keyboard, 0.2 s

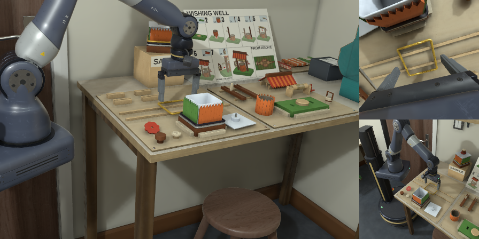R 28 457 1269, 0 100 0, -87 0 -49, 110. Base. Camera 507, 3 39 92, 100 -7 0

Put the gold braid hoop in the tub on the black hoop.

-
